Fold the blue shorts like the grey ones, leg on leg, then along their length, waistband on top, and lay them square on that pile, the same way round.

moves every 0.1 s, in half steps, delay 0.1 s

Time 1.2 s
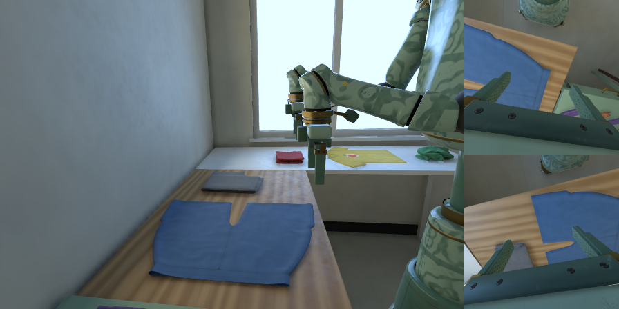C515 R557554499500600500485500401110e618518463 L548560407501600501485501401110e605519364

hold
R515502497
R536504495
R555508491e552522497
R570510490e571528505
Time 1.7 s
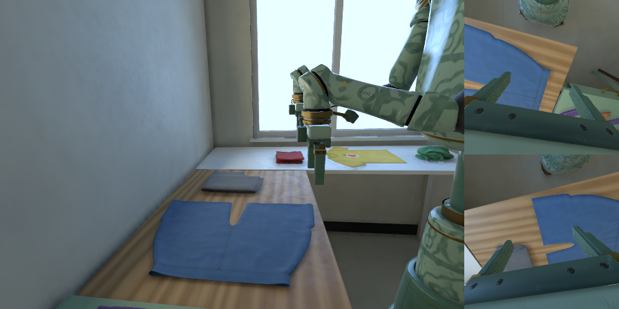C515 R562554499500600500485500401110e621520462 L548561407501600501485501401110e605519364

R582512489e582530507
R586514488e587526504 L502498500
R586514488e591518507
R583512487e589512506
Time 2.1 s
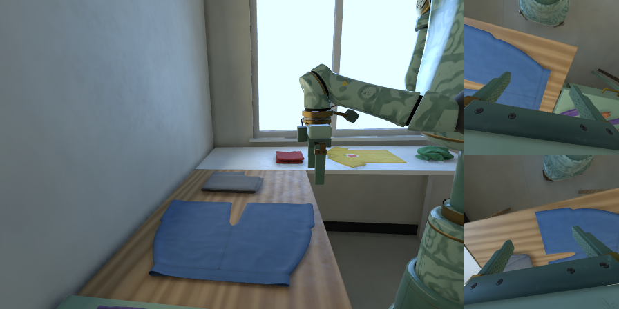C515 R579557496499600500485500401110e638526462 L548560407501600501485501401110e605519364

R574512489e579506504
R559510490e562502499
R538506494
R517504497
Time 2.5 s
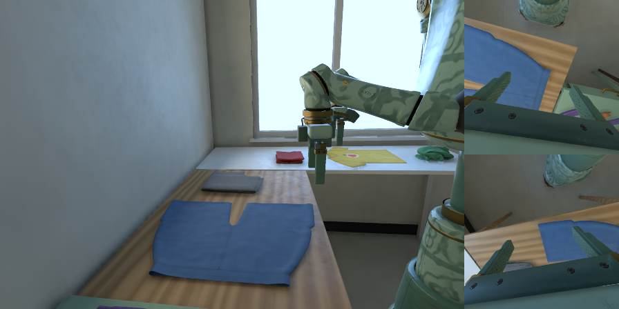C515 R594560494499600500485500401110e655527462 L548560407501600501485501401110e605519364

hold
R500500500
R500498500500500498495 L500500500500500500495
R493494503500502500500 L496494499500500502500
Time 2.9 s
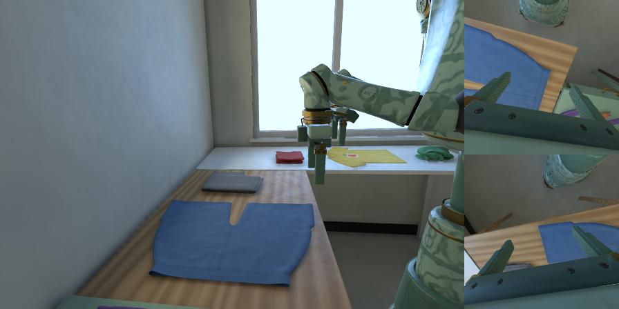C515 R595560494500600500485500401108e657527461 L548560407501600501485501401110e605519364

R480486506501502504494 L488484499501502504489
R467478509500502508500 L481476502503502507500
R461472512502504509494 L477472503502504509484
R458470514502504509500 L475470503502504509500
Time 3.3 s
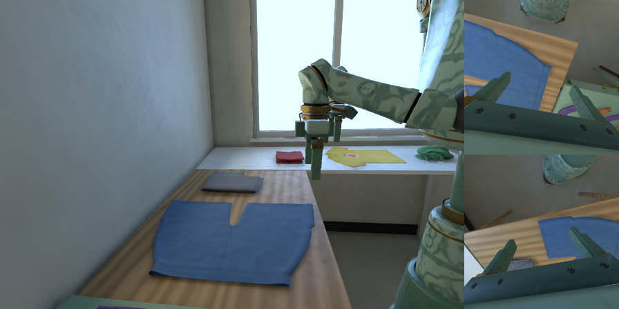C515 R590556495496600501484500401093e653527463 L545557407497600502484501401101e604518365

R454468513502504509495 L473466502502504511494
R450464516504504511500e461496522 L471462504504504511500
R445460517503504513494e459494520 L467460503503504513495
R443458519503504513500e454492515 L467460503503504513500
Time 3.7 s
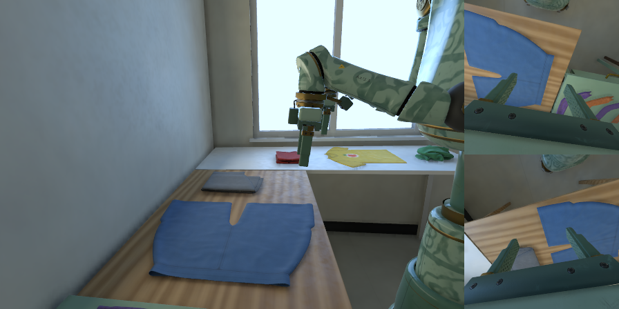C515 R579549498489599503480501402082e646527467 L539549408489599504480502402083e601517365

R441456520503506513495e447490511 L464456505503504513494
R439454520505506515500e445488509 L462454504503506513500
R437454519505506515494 L460452504503506515495
R432452520505506515500 L460450504503506515500
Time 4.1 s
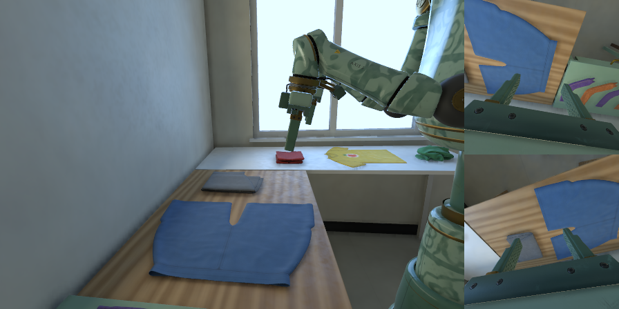C515 R566540503480598507476502403071e635525471 L531540409480598507476502403072e596514364

R432450522503506515495 L460450504505506515494
R432450522505506515500e442474502 L460450504505506515500
R432450520505506515494 L460448504505506515495
R434450521505506515500 L460448506503504515500
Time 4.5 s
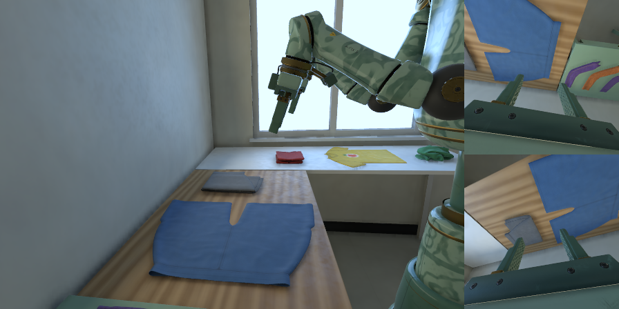C515 R552529508470595511472502404060e621520471 L522529410469594511472502404061e591510364

R434450521505506515495 L460450506503504515494
R436452521505504515500 L462452504503506515500
R438454522505504515500e454468503 L463452502505506513500
R441456518503506515500e458468503 L465454503505506513500
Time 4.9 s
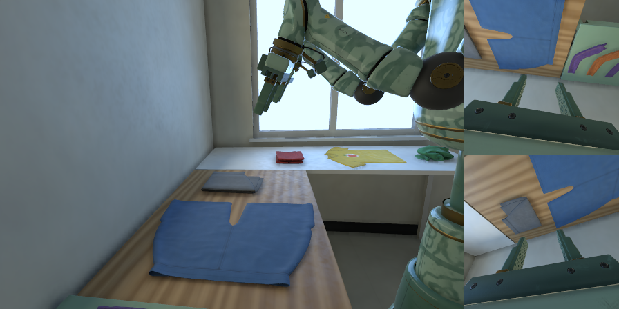C515 R538519512460591515468502405055e609513470 L514519411460590515468501405055e585506363

R443456519503506513500e461468502 L468456506503504513500
R445458517503504513500e463468500 L470458506503504513500
R450462516504504511500e469470500 L471460504504504511500
R454466515504504511500e473472500 L473462502504504511500
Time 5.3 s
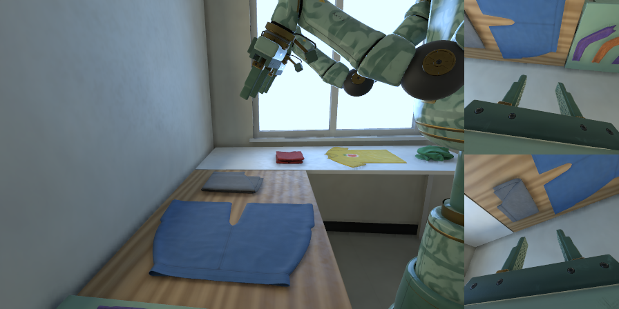C515 R524509517452586519464501407055e599504472 L506508412452585520464501407055e579500362

R461468512504504511500e477476501 L475468501502504511500
R465472511502504509500 L479472502502504509500
R467474511502504509500 L481472502502502509500
R478482508 L487480501
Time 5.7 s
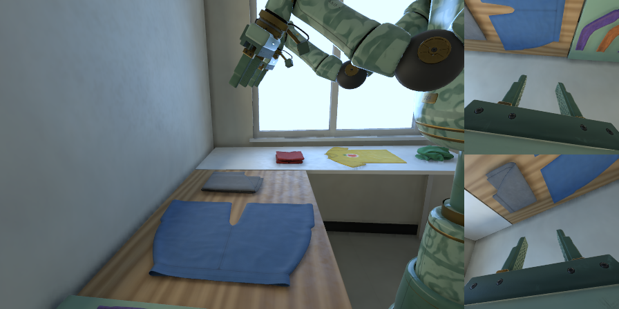C515 R517503519448583522462500408055e595499472 L501503412447582522462500408055e576498361

R491492502
L500496500
hold
hold
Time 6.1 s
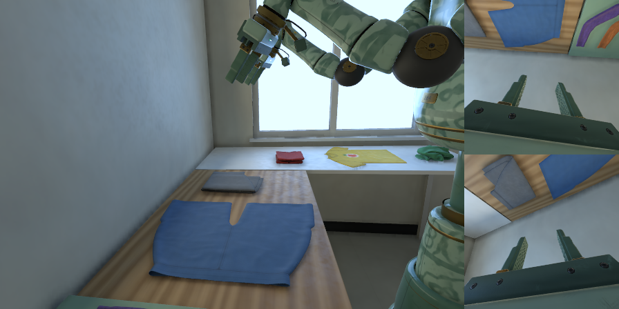C515 R514502520447582522461500408055e593497472 L500501413446581522462500408055e575496361

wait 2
R502502500 L502504500
R502508500e495506485 L502510500e497510493
R502516500e490510478 L502516498e497518493
R500524498e490516478 L500522498e498526498
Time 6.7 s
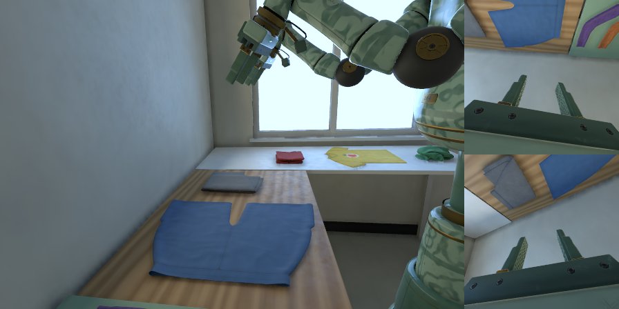C515 R515503520447582522461500408055e592499470 L500503413446581522462500408055e575498360

R500528500e492520482 L500528500e500530500
R500536500e494528482 L500536500e500538500
R500540500e494534482 L502540500e500542500
R500546498e494538482 L502546500e500548498
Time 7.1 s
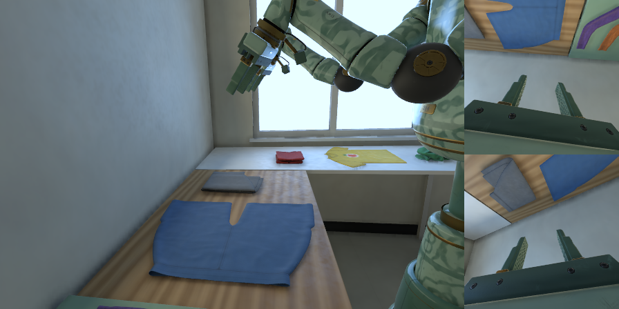C515 R514511520447582522461500408055e590504466 L500510413446581522462500408055e575506360

R500550500e495540483 L500552500e502550498
R502552500e497542485 L500552498e502550498
R502544500e496540489 L500544500e500546500
R502540500e496540491 L500542500e498544500
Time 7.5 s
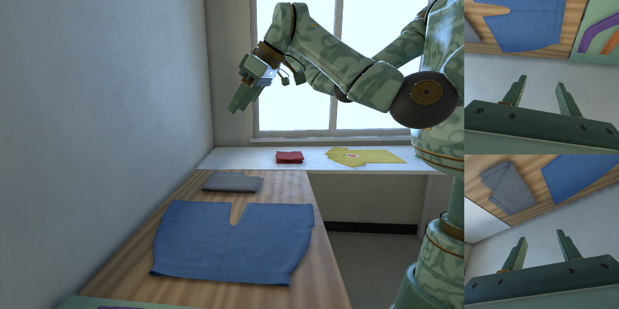C515 R514520520447582522461500408055e590511463 L500520413446581522462500408055e575514360

R500542500e496538491 L502540500e498544500
R500542500e496540491 L502542500e500546500
R500540498e495540493 L500542500e500546500
R502540500e495540493 L500540498e498544502
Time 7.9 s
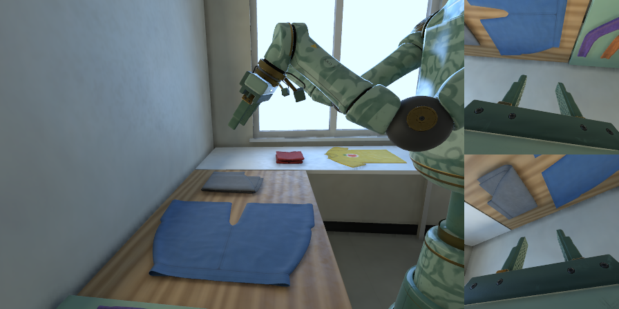C515 R514531520446581522461500408055e588521461 L500530413446581522462500408055e575526360

R502542500e495540493 L500540498e498544500
R500540500e495540493 L502540500e498544500
R500538498e495540493 L502540500e498544502
R500538498e493540494 L500538500e498544502
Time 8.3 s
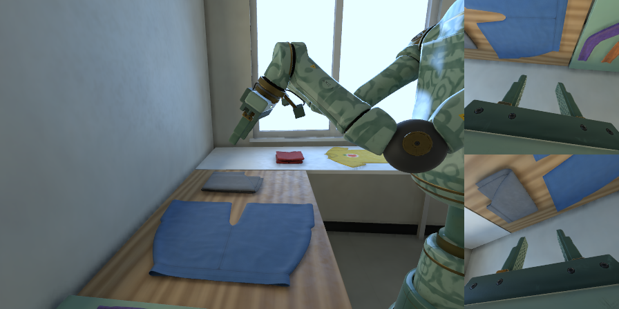C515 R514539520447582522461500408055e588528460 L500538413446581522462500408055e574533360

R502542500e495542495 L500542500e498546502
R502542500e493542494 L500542500e498546502
R500540500e493540494 L502540500e498546502
R500540500e493540494 L502540500e496546501
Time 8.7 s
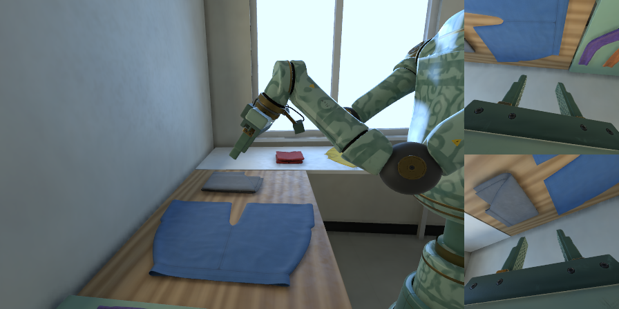C515 R514548520447582522461500408055e586537459 L500547413446581522462500408055e574543360

R500542500e493542494 L500544500e498548502
R500542500e493544494 L500542500e496548501
R500542500e493544494 L500540500e495548503
R502542500e493544494 L500542498e496548501
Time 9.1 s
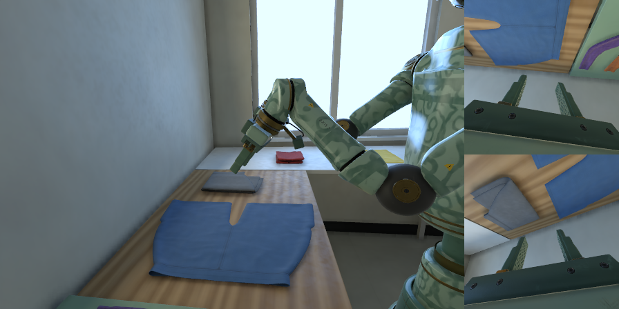C515 R514557520447582522461500408055e585546458 L500556413446581522462500408055e573553360

R502542500e493544494 L502542498e498548502
R502540500e493542494 L502540500e495546503
R500540500e493542494 L500542500e495546503
R500540500e491542494 L500540500e495546503
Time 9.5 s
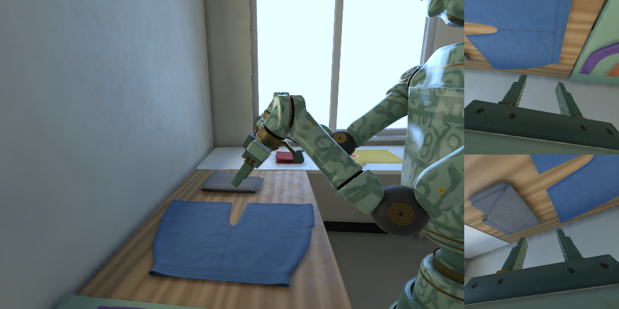C515 R514566520447582522461500408055e583555457 L500565413446581522462500408055e572564361

R500540498e491542494 L500540500e495548503
R500542498e491544494 L500540500e495548503
R502542500e491544494 L502542500e495550503
R502542500e491544496 L502542500e495550505
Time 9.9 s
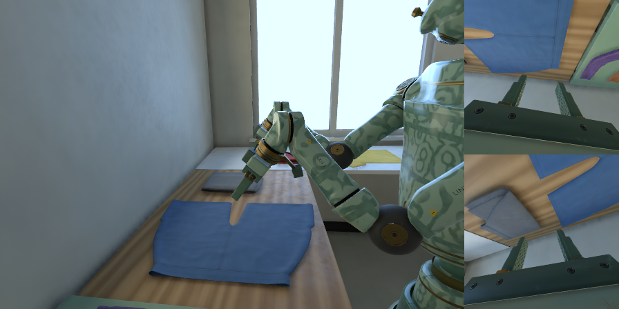C515 R514576520446582522461500408055e581567455 L500576413446581522462500408055e571577361

R500538500e491544496 L500540500e495548505
R500540500e491544496 L500540498e495548505
R502538500e489542494 L502538498e495548505
R502540500e489542494 L502540500e495548505
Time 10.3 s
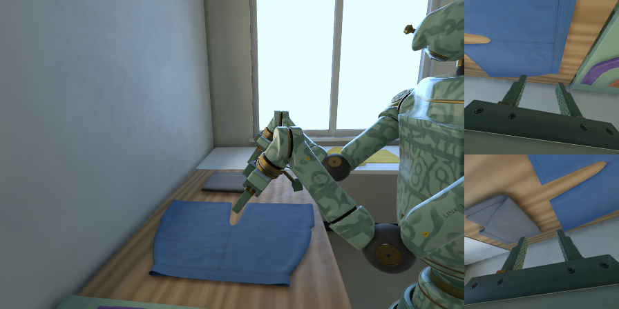C515 R514584520446581522461500408055e579574455 L500583413446581522462500408055e571585362

R500538500e489542496 L500538500e494548507
R500540500e489544494 L500540500e494548507
R502538498e489544494 L502540500e494548507
R502536498e487542493 L502538500e494548507
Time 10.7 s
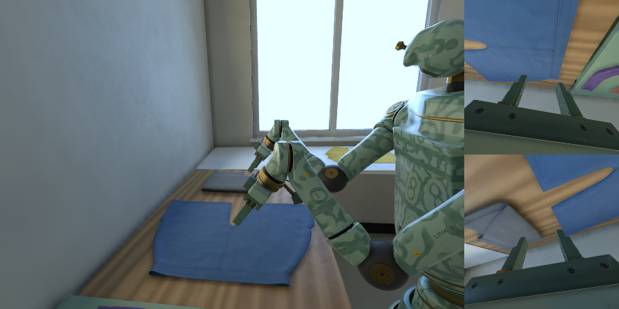C515 R514593520446581522461500408055e577583453 L500592413446581522462500408055e569595363

R502532500e485540495 L502532500e492546510
R500528500e482538496 L500526500e491544514
R502520500e487528495 L500520500e494534511
R502514500e493516496 L502514498e497522505
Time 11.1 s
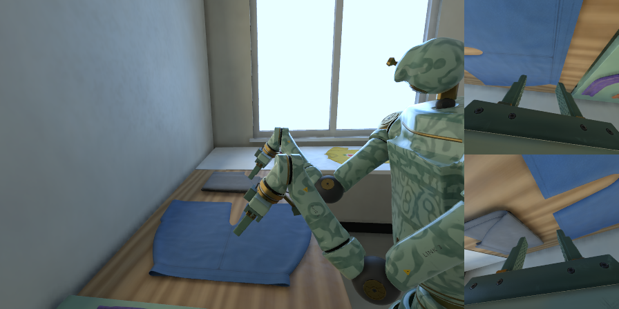C515 R514600520446581522461500408055e574591452 L500599413446581523462500408055e568605366

Re497506497 Le500510502
hold
hold
hold
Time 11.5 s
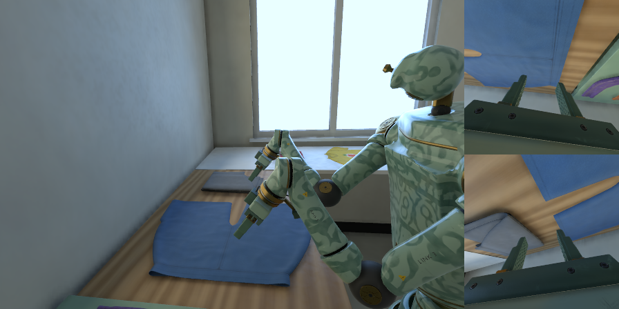C515 R514601520446581522461500408055e572593452 L500601413446581522462500408055e567608367

B501499501
B504496504
B507493507
B511489510
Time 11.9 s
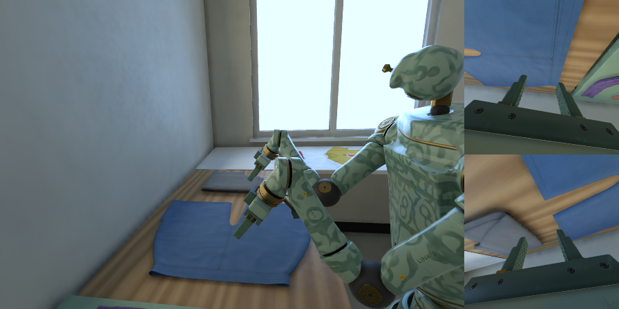C515 R513601520446581522462500407055e572593452 L499601412446581522463500407055e567608367

B514486512
R500500500 B516484515
B518482517
B520480519
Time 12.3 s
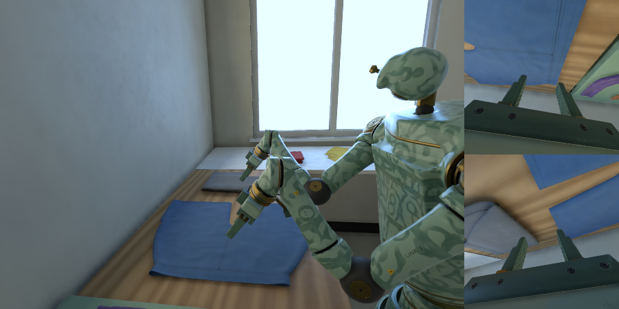C515 R501602522445581519466500406055e563593457 L493601414445581519467500406055e563608371

B522479521
B523478522
B524477522
B524477522
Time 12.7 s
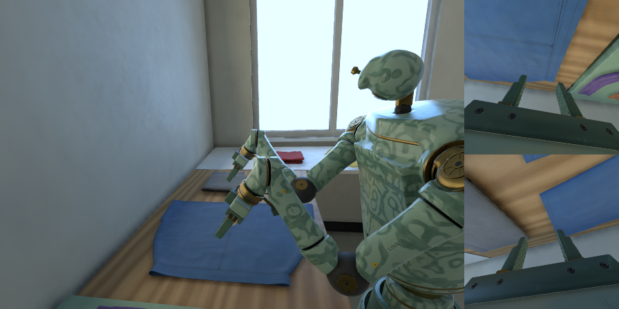C515 R488602523444582516472500404055e555593460 L485601414444581516472500404055e558608375

B523477522
B522478521
B521480519
B519482517
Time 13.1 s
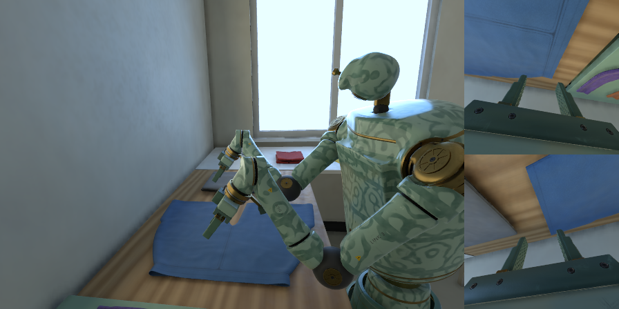C515 R472602523443582513478500402055e543593465 L477601415443581513478500402055e552608380

B516484515
B513487513
B511490510
B508493507
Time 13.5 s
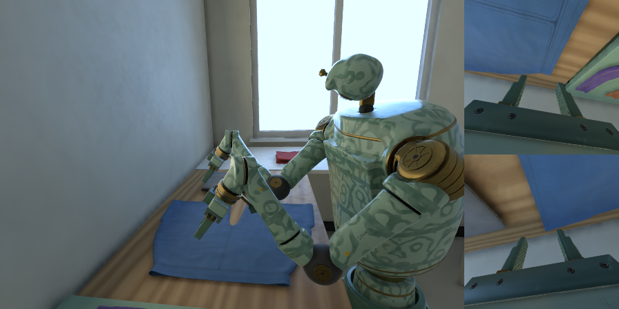C515 R462602522443582510482500402055e534593468 L471601414442581510483500402055e547608384

B504496504
hold
hold
hold
